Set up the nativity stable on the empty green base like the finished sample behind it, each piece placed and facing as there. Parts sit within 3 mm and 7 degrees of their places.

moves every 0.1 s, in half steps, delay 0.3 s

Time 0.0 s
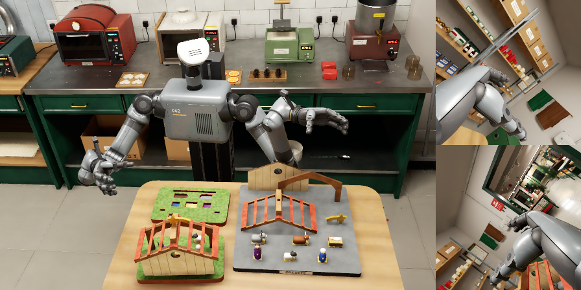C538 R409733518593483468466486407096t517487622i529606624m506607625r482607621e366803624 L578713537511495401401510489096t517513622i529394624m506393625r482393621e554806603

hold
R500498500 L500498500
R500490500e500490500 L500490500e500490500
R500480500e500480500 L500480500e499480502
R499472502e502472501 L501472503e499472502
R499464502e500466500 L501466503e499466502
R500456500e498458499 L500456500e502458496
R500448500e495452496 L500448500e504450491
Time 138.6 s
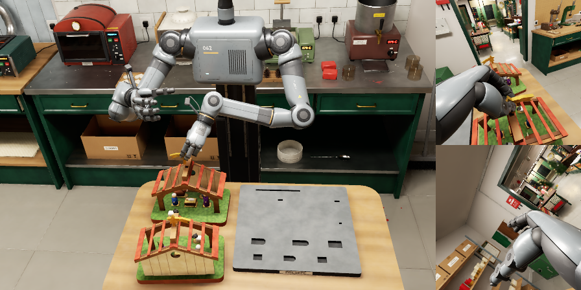C538 R452668525595483472470487406096t517487622i529606623m506607625r482607621e405738629 L455754563453588499511507599003t516465623i524445624m506445625r486457557e567741597

hold
hold
L501508498
L501514498
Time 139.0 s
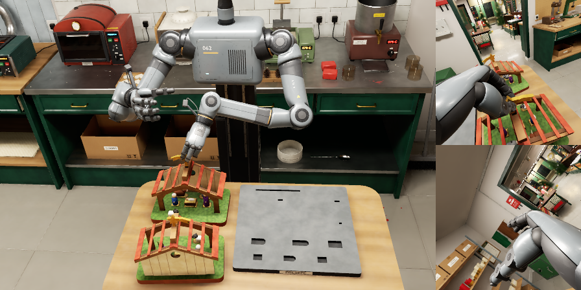C538 R452668525595483472470487406096t517487622i529606623m506607625r482607621e405738629 L456755563458591499511506599003t516465623i524445624m506445625r486457557e565741596

L502516501
L502514501
L500508500
hold
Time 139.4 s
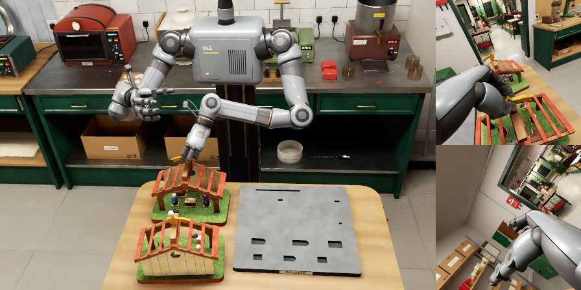C538 R452668525595483472470487406096t517487622i529606623m506607625r482607621e405738629 L456757563458591499511506599003t516465623i524445624m506445625r486457557e566741596

hold
hold
L500502500
L500506500498500499500
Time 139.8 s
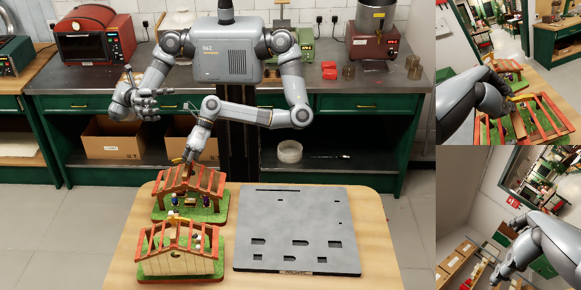C538 R452668525595483472470487406096t517487622i529606623m506607625r482607621e405738629 L456758563458591499511506599003t516465624i524445624m506445625r486457557e566742597

L499510502
L499510502498500499500
hold
hold
Lt502490498i499506498m500505498
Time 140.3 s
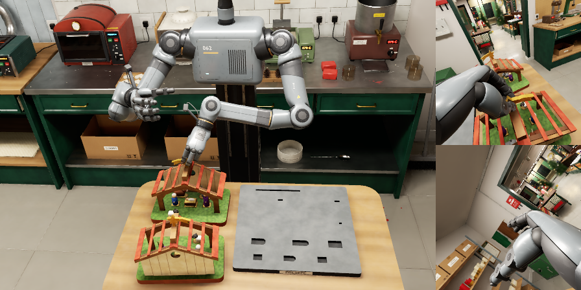C538 R452668525595483472470487406096t517487622i529606623m506607625r482607621e405738629 L456760563459591498511507599003t516465624i524445624m506445625r486457557e566742597

Lt501497499i500502499m500502499
Lt500501500i500499500m500499500
Li500499500m500498500
Lt500501500i500498500m500498500
Lt500502500i500498500m500497500
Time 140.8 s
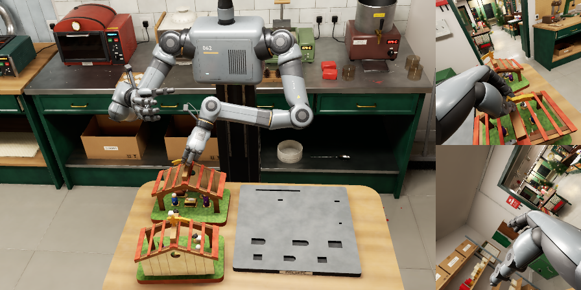C538 R452668525595483472470486406096t517487622i529606623m506607625r482607621e405738629 L456760563459591498511507599004t517465624i524445624m506445625r486457557e566742598

Lt500506500i501493500m500493500r500501501
Lt500507500i501491500m500491500r500501505
Lt500504500r500503507
Lr500502507
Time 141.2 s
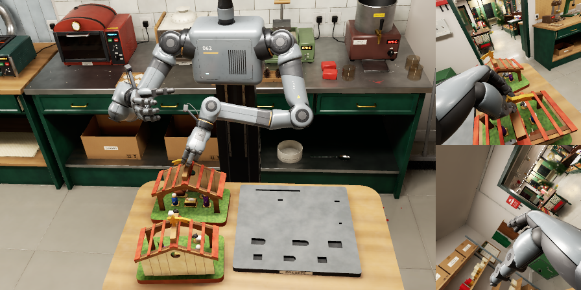C538 R452668525595483472470487406096t517487622i529606623m506607625r482607621e405738629 L456760563459591498511507599009t517468624i524442624m506442625r486457557e566742598

Lr500501505
hold
L500496500r500500502
L500482500
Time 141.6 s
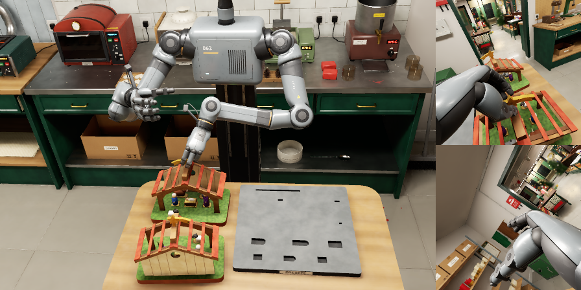C538 R452668525595483472470487406096t517487622i529606623m506607625r482607621e405738629 L456760563459591498511507599023t517473624i525434624m506434625r487460564e566742598

L500464500t500502500i500497500m500497500e493490486
L505444504t500508500i501492500m500492500e493486481
L514434513t500513500i501487500m500487500e497486483
L538442533t500517500i502484500m500484500
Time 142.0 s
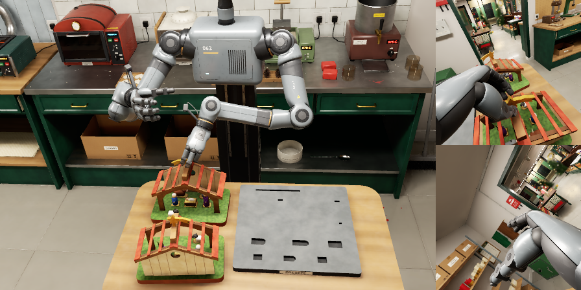C538 R452668525595483472470487406096t517487622i529606623m506607625r482607621e405738629 L456759563459591498511507599023t517473624i525434624m506434625r487460567e566742597

L564456552t500518500i502483500m500482500
L576468564t500518500i502482501m500482500
L576476564i501488500
L556484550
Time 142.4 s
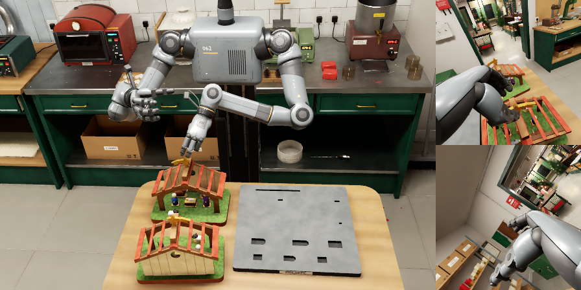C538 R452668525595483472470487406096t517487622i529606623m506607625r482607621e405738629 L460747566459591498511507599047t517485624i526421625m506421625r487460567e567740595

L535490534501502498500e495554582
L518494517e469570600
L506500505e477540560
L502500501500498500500
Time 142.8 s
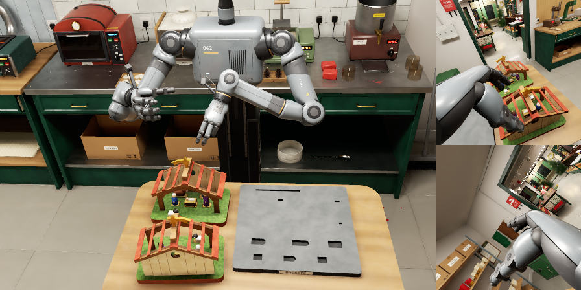C538 R453668525595483472470486406096t517487622i529606623m506607625r482607621e405738629 L475740579458591497511508599082t516503624i528404625m506404625r487460567e577745607

L501502498500498500500
hold
hold
hold
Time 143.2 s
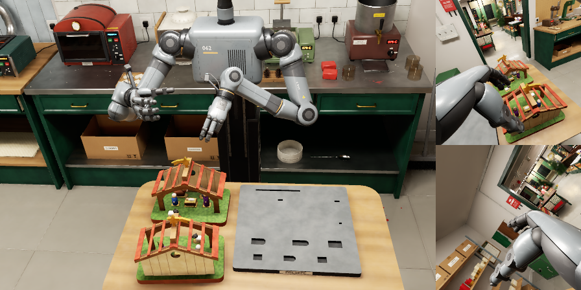C538 R452668525595483472470486406096t517487622i529606623m506607625r482607621e405738629 L477740581459591498511507599083t516503624i528404625m506404625r487460567e574750615

hold
L499498502
hold
L500500500
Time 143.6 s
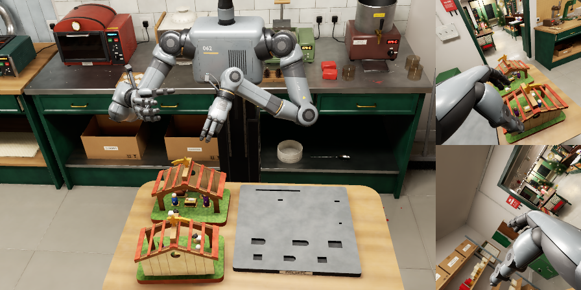C538 R452668525595483472470487406096t517487622i529606623m506607625r482607621e405738629 L477740580459591498511507599083t516503624i528404625m506404625r487460567e574750614

hold
hold
hold
hold
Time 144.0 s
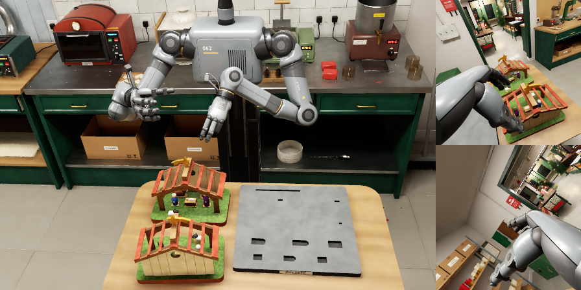C538 R452668525595483472470487406096t517487622i529606623m506607625r482607621e405738629 L477740580459591498511507599083t516503624i528404625m506404625r487460567e573750614

hold
hold
hold
hold
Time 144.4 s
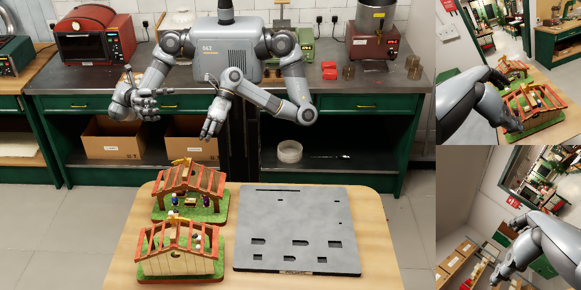C538 R452668525595483472470486406096t517487622i529606623m506607625r482607621e405738629 L477740580459591498511507599083t516503624i528404625m506404625r487460567e573750614

hold
hold
hold
hold
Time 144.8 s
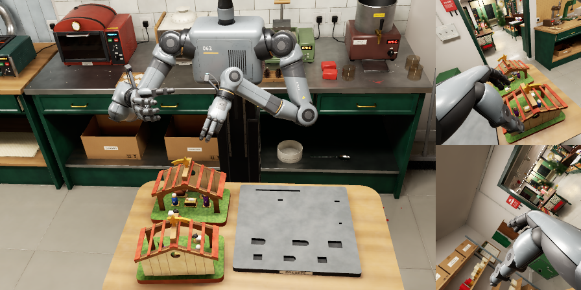C538 R452668525595483472470487406096t517487622i529606623m506607625r482607621e405738629 L477740580459591498511507599083t516503624i528404625m506404625r487460567e573750614

done
